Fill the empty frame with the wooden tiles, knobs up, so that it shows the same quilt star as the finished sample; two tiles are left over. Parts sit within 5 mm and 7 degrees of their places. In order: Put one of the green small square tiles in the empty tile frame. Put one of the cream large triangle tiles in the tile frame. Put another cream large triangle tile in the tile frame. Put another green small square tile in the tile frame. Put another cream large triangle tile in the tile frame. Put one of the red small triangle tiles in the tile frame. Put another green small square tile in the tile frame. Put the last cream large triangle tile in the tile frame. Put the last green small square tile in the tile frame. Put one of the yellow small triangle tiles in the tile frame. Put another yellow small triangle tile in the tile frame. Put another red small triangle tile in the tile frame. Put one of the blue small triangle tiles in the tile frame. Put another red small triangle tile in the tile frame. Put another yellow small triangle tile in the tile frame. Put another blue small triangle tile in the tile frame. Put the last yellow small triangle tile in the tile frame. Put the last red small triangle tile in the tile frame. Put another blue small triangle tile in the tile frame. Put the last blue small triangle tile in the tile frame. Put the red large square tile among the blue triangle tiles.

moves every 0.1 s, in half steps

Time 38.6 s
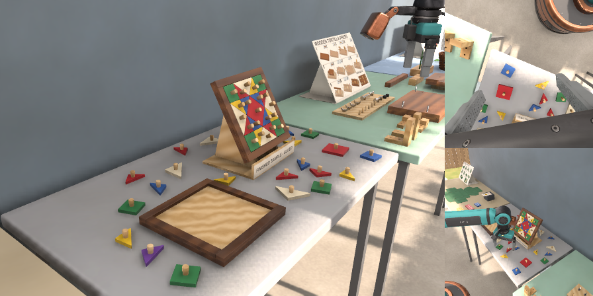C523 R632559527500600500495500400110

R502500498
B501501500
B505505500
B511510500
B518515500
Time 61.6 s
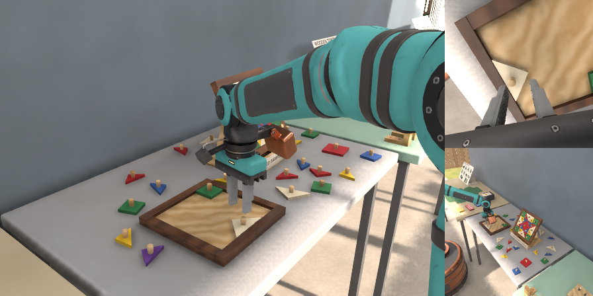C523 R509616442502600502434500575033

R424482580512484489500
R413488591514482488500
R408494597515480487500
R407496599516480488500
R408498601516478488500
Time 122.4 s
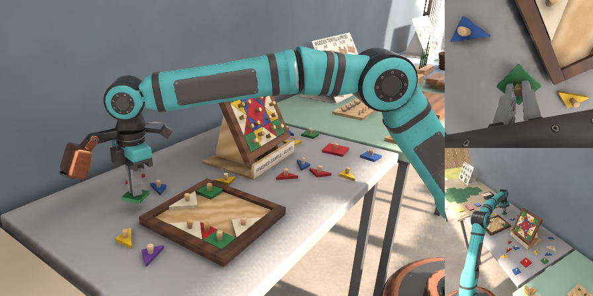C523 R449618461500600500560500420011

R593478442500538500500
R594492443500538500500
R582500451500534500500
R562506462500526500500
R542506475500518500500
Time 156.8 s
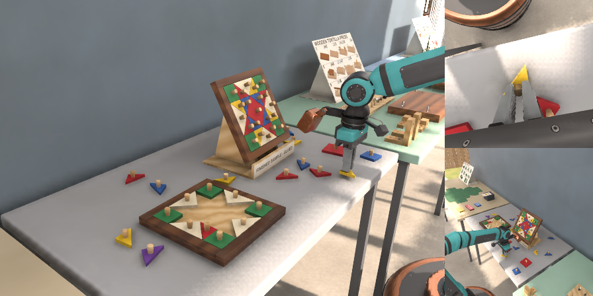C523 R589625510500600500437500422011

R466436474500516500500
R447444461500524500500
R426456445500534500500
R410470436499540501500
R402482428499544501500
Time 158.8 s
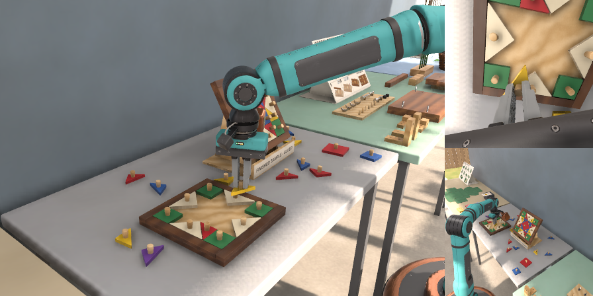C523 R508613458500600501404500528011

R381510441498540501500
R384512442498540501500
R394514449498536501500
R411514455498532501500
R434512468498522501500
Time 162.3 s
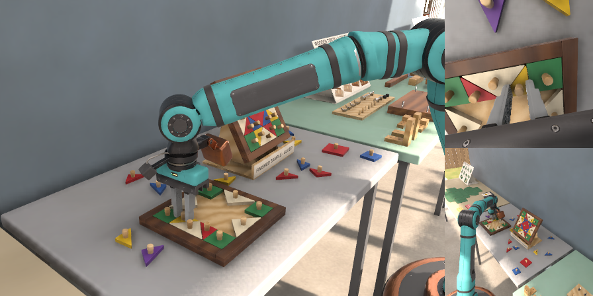C523 R478625444501600500419500558022

R500458500500500500512
R492448496
R479454491500504500500
R457466481500510500500
R433474472498516501500
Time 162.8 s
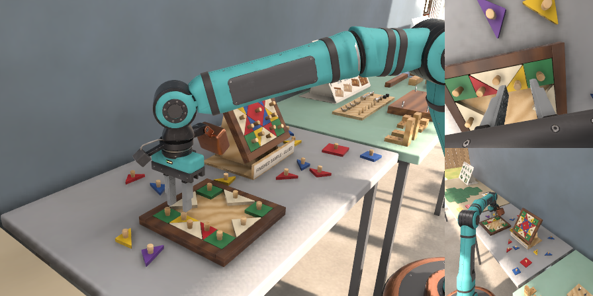C523 R475617443501600500420500560034

R407488462498522501500
R390502454498524501500
R391522453500524500500
R402532459500522500500
R427534470501518501500
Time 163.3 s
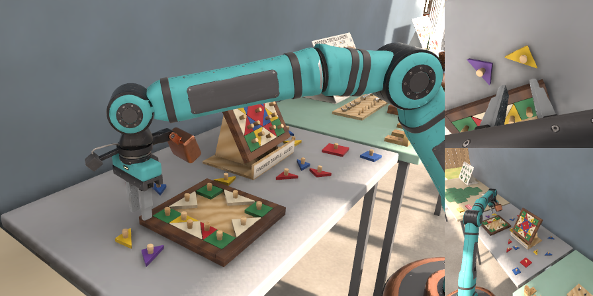C523 R455618434501600500430501572034

R452528481500512503500
R475518488
R491508495499502501500
R498502499
hold
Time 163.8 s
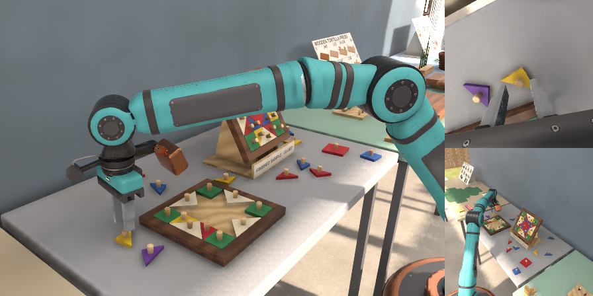C523 R448622431500600500434500575034

hold
R503510503
R503520503
R503530503
R503530503
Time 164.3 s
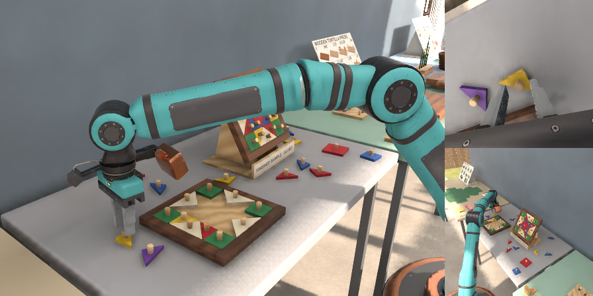C523 R448625431500600500434500575034

R503526503
R503518503
hold
hold
hold
R503498500500500500466
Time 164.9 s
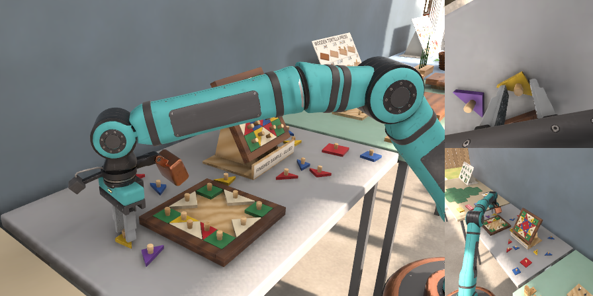C523 R448628432500600500434500575034

hold
hold
hold
R502492501
R502480501
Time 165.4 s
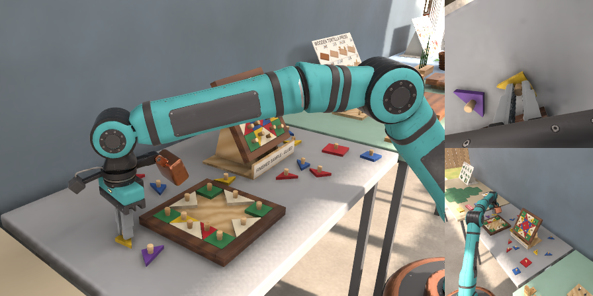C523 R448628432500600500434500575011

R507460501
R517442502
R537434503500502500500
R561438506500504500500
R590448507500506500500
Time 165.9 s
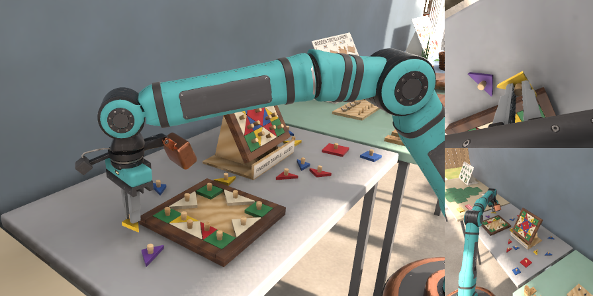C523 R454617432500600500435500576011

R614460508500506500500
R630474510500506500500
R638488512500506500500
R641500514500506500500
R641506513501508498500
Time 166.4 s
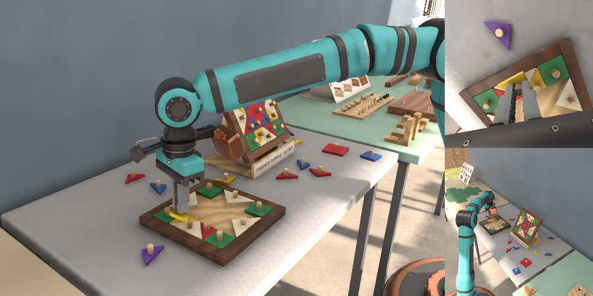C523 R481614434499600500439500579011

R633510512
R618512510501506498500
R594512508
R568510505498504499500
R541506505
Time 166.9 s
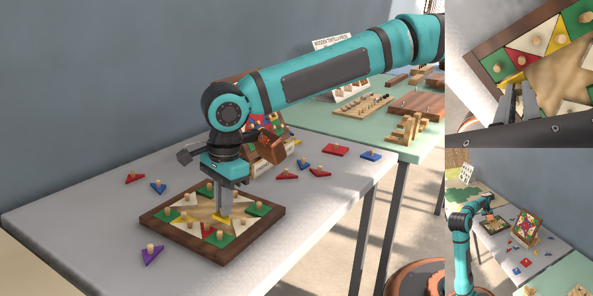C523 R501616436500600500442500581011

R520502502
R509500501
hold
hold
R503510500
R504522501
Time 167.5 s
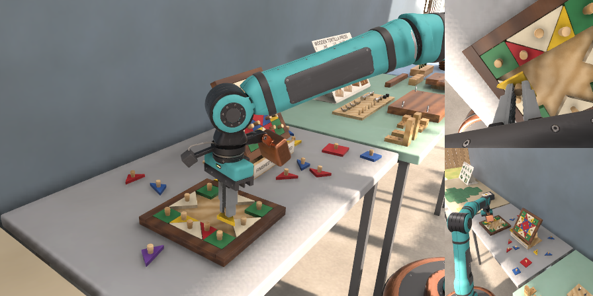C523 R503617436500600500442501582011

R504534501
R503536500
R505530496
R505522493
R506514495
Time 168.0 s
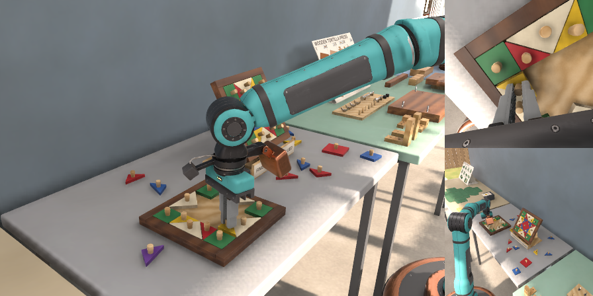C523 R503624435500600500442501582011

R505510496
R504506498
hold
hold
hold
R502500501500500500511
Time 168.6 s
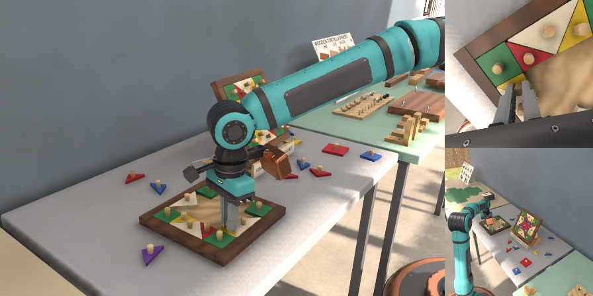C523 R504625435500600499442501582011

hold
hold
hold
R503486500
R503466500
R507452505502500501512
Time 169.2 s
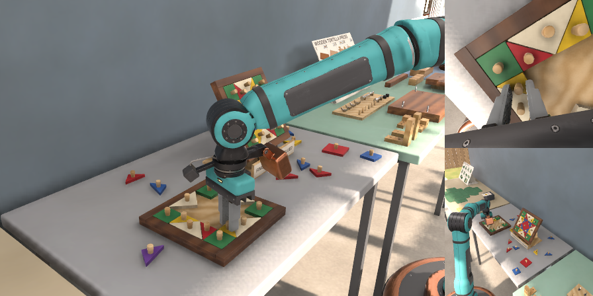C523 R504624435501600500442501582022

R512448514
R525456527500502500500
R541464546500504500500
R560472567500506500500
R576480587500508500500
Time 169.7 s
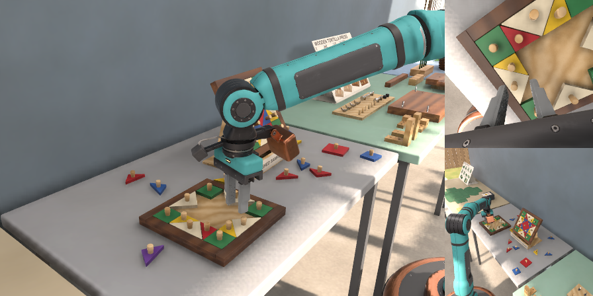C523 R509615441500600500443500582034

R587486599500510500500
R591492605500510500500
R593496606500510500500
R594498606500510500500
R593498608500510500500
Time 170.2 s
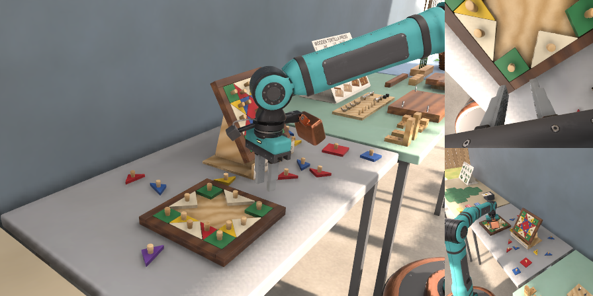C523 R527613462500600499449501586034

R594498609503510499500
R594498609503510499500
R594500607503510499500
R595502607501510498500
R594508607501510498500
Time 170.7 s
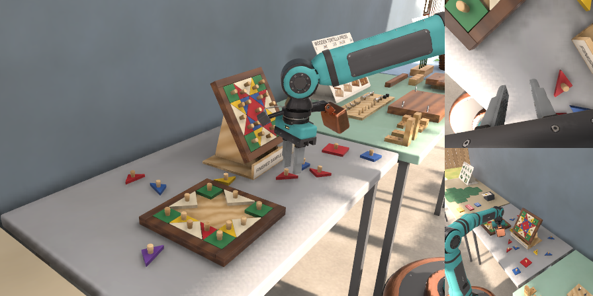C523 R546613485500600499456501590034

R594516607503510499500
R593524607503510499500
R588530600503510499500
R578532590502510501500
R561532570
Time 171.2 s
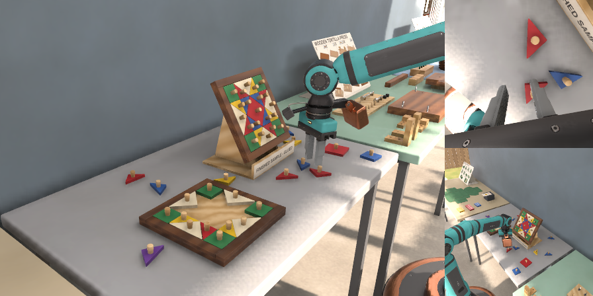C523 R564618506500600499462501592034

R545526549503506499500
R527518530
hold
hold
R502500501500500500500
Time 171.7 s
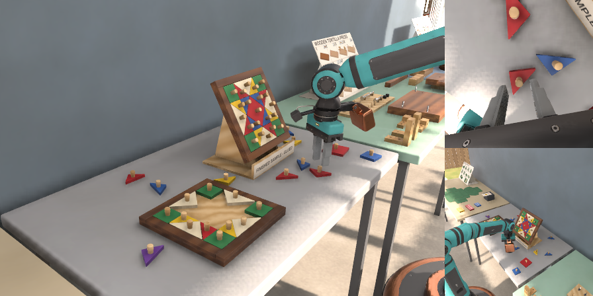C523 R570622513500600500464500593034

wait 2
R502510501
R502522501
R502532501
R503532499
R503526499
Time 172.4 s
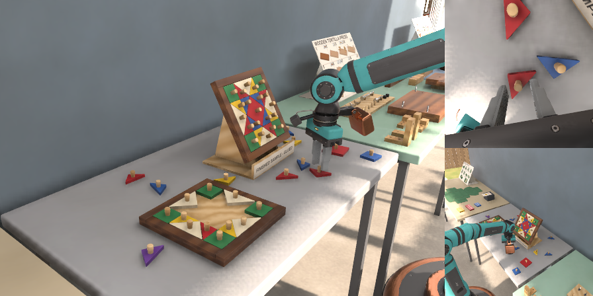C523 R570626513500600500464500593034

R503518499
hold
hold
hold
R501500498500500500466
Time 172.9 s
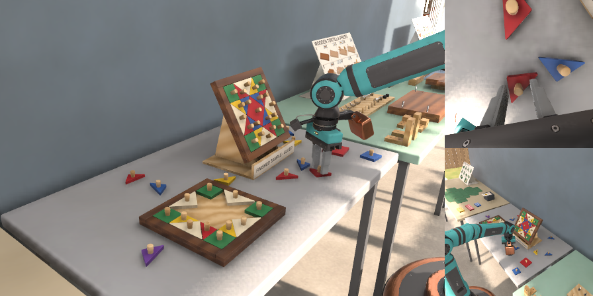C523 R570628513500600500464500593034

hold
hold
hold
R502494501
R502482501
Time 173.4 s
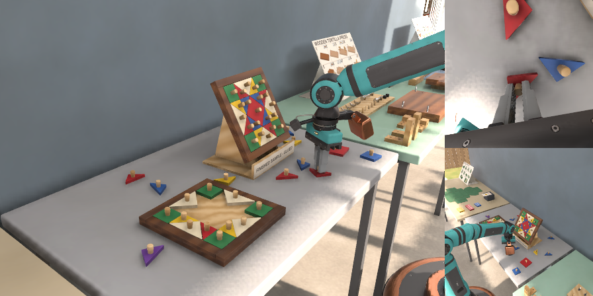C523 R570628513500600500464500593011

R497462497
R488444491500498500500
R473436481500494500500
R452440469500490500500
R430452455500484500500
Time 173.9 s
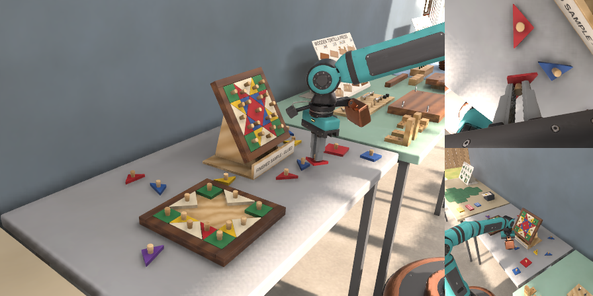C523 R565617510500600500461500592011

R410464441500480500500
R396476433499478502500
R390488430499478502500
R388496429499478502500
R387500428499476502500
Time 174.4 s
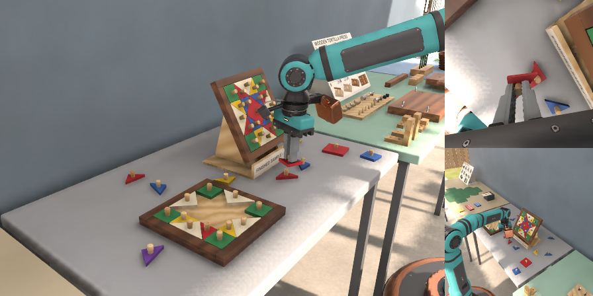C523 R543613496501600501447500585011

R387500428499476502500
R388500427499476502500
R387500428497478500500
R387500428499478502500
R386500428499478502500
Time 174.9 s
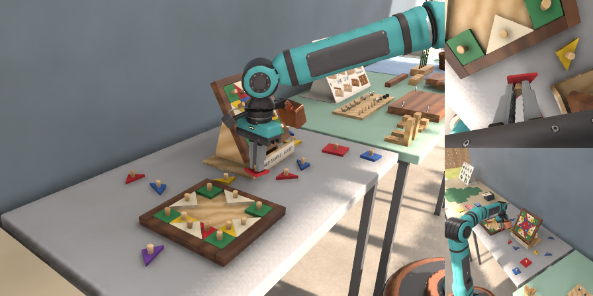C523 R520613481501600500434500575011

R387500429499476502500
R386502429499476501500
R387504429499476501500
R389508429499478501500
R389510430499478501500
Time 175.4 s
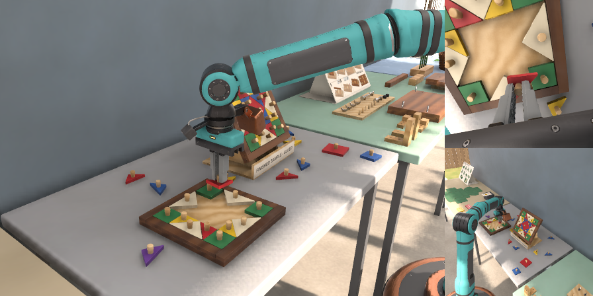C523 R496614467501600500422500563011

R395514434498478501500
R408514440498480501500
R427514454498484501500
R449510467499490503500
R471506481501494502500
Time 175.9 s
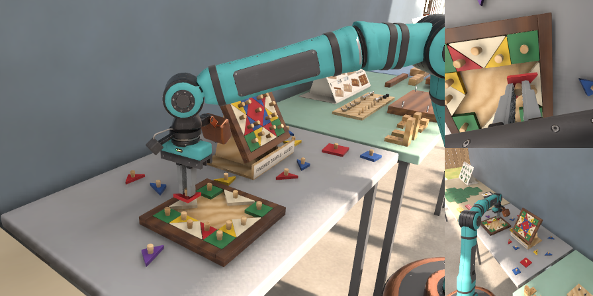C523 R479616456500600500415500553011

hold
hold
R500498500
hold
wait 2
R504510502
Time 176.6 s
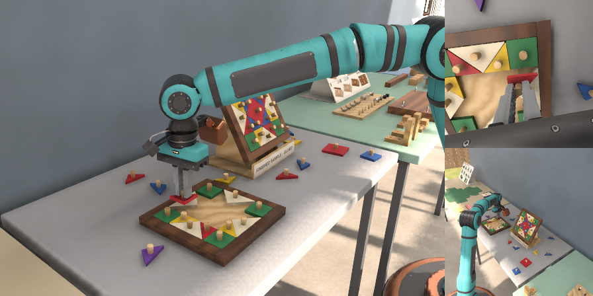C523 R478617455500600500415500552011

R504522502
R504532502500502500500
R503536501
R498530501
R495522503
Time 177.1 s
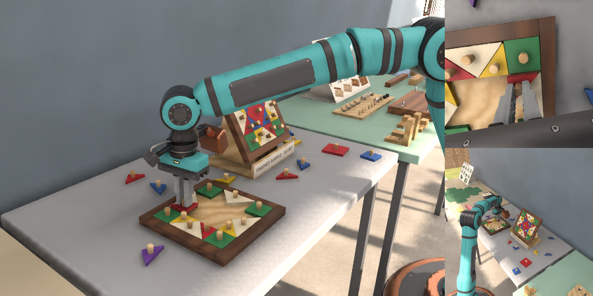C523 R478623455500600500415500553011

R494514501
R497510502
hold
hold
hold
R503502501498500501510
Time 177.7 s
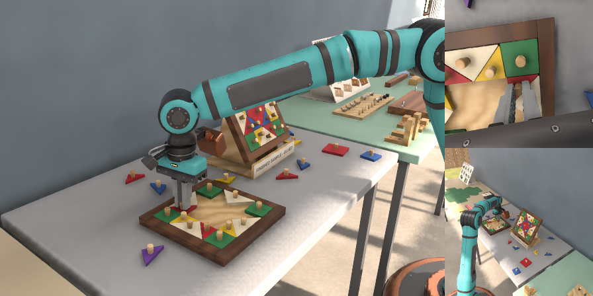C523 R477625456500600500415500553011

hold
hold
R503498501500500500500
R503486501
R503466501
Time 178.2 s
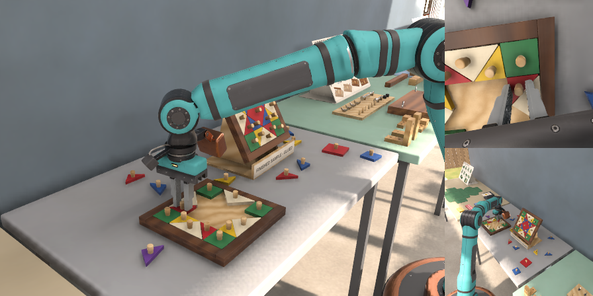C523 R477625456500600500415500553021

R499446506500498500512
R495438515
R487442532498496501500
R476448552498492501500
R465460577497488502500
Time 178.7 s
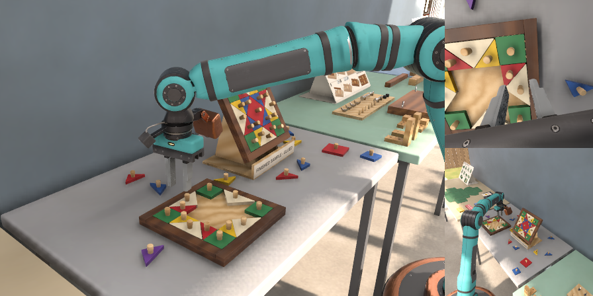C523 R474613461500600499414500550033

R457470600497486502500
R453482616495484503500
R456488624495486503500
R463494629496488505500
R473498631495492504500
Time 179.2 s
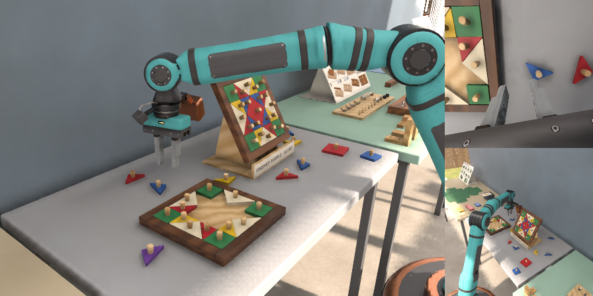C523 R465610485499600495409501541033

R487498634
R501500633496500502500
R515498633495504502500
R526498633495508502500
R533498632495512504500
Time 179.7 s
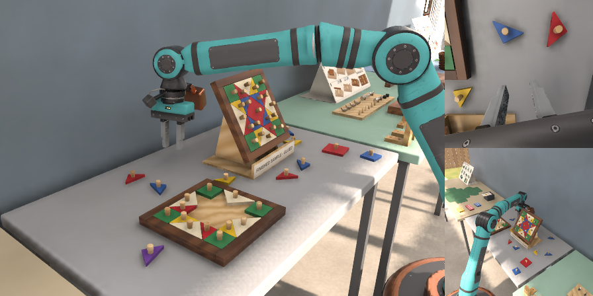C523 R466610513497600491409501542033

R540498629497514504500
R545498629497516504500
R552498626496516502500
R555498625496516502500
R559498623497516502500
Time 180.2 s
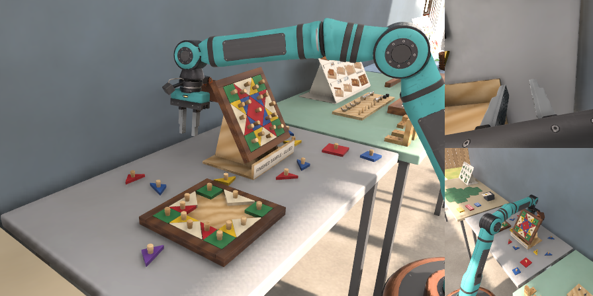C523 R475610539494599489415500552033

R562498621497518502500
R565500620497518502500
R565500618497518502500
R565498618498518504500
R565502619498518504500
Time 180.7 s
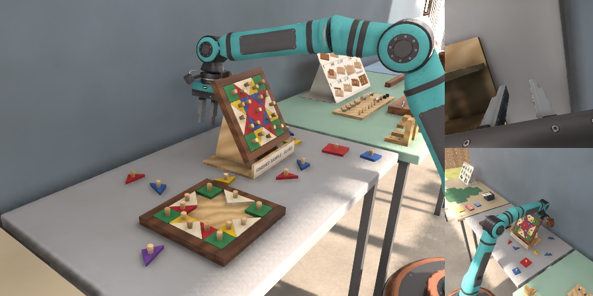C523 R488610564490599487422500563033

R567508618498518504500
R566522617497518503500
R564534617497518503500
R559544612497518503500
R552548601499516501500
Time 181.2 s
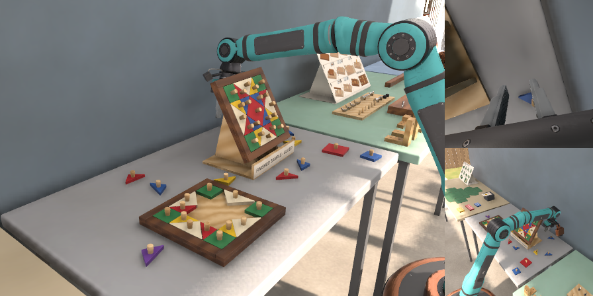C523 R501616588486598486431500572033

R540544580499512501500
R528536555
R516522533500504500500
hold
R503504505502502501500
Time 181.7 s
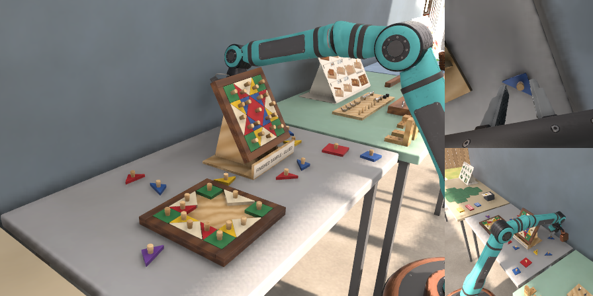C523 R506622598485598486434501575033

hold
R501500498
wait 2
R501498498
hold
R500498497
hold
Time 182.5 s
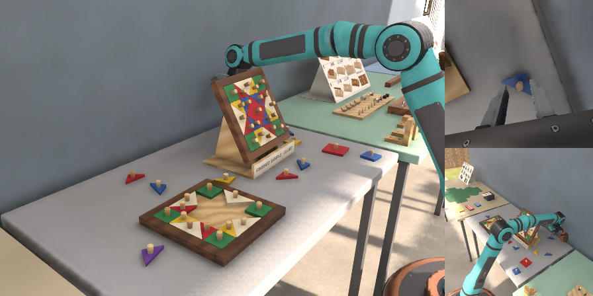C523 R506622598484598486434500575033

hold
R501510498
R501522498
R501530498
R501530498
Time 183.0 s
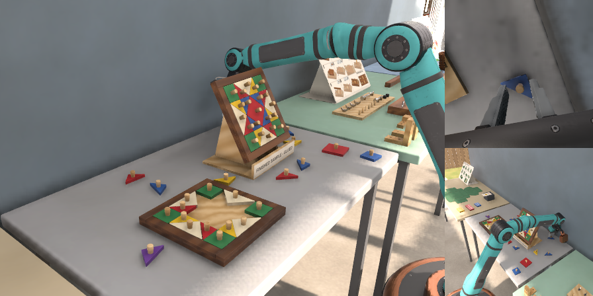C523 R506625598484598486434500575033

R500524500
R500518500
hold
R501504498
hold
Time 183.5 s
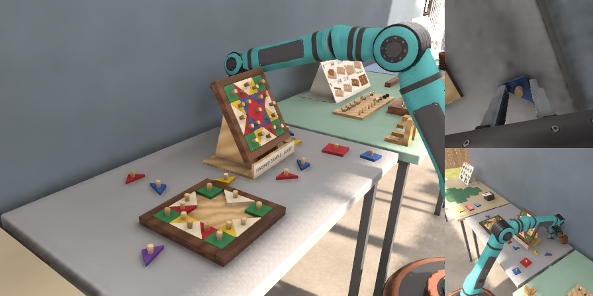C523 R505628598484598486434500575033

R501500498500500500466
hold
R501498498
hold
R501492498
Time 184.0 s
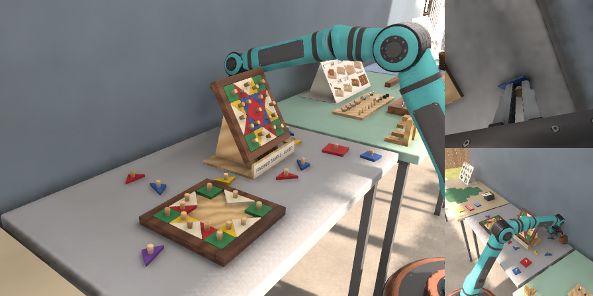C523 R505628598484598486434500575011

R501480498
R498458493
R496432483500498500500
R486420464500496500500
R475420443500494500500
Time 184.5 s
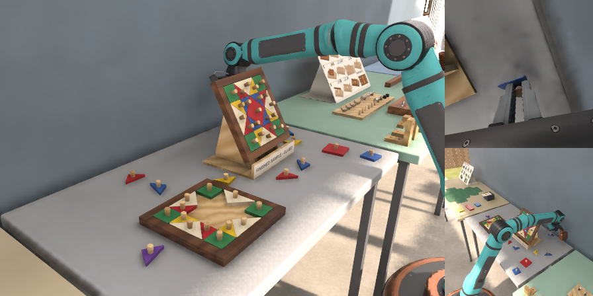C523 R504618595484598486434500575011

R461436417500490500500
R448452395500488500500
R441470380500486500500
R436482372500484500500
R434490370499484501500
